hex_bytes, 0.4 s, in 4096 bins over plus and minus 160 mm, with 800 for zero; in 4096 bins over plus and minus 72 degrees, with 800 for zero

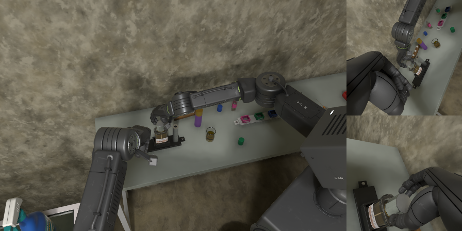R -53 876 665, 0 100 -1, -79 0 61, 37, tips 13 14 105, 20 63 106, 5 64 105, -9 35 47, -18 34 43. L -81 647 399, 0 100 0, -27 0 -96, 0, tips 17 -37 67, 14 -40 105, 5 -37 63, -8 -34 56, -18 -33 50. Base. Camera 1902, 0 78 63, 100 0 0

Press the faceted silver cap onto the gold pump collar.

7F98107A67FA7F38008608008008008008008008008008008008008267FF80081E800800800800800800FFF800800800800800800800800800800800800800800800800800800
